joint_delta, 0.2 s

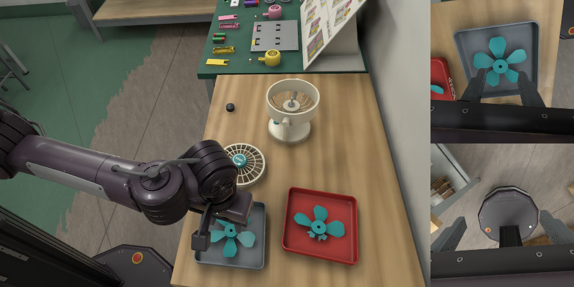R joints 1 -1 -39 93 1 -95 38, 375 21 935, 0 0 -100, 0 -100 0, 110. L joints -9 -6 20 98 47 -86 41, 340 369 887, 0 1 -100, -95 -31 0, 47. Torso joints 930. Base. Camera 518 230 1436, -46 41 -79, 78 61 -14

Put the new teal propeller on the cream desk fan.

R500500500500500500500500 L511481531477455526458500 B500500500
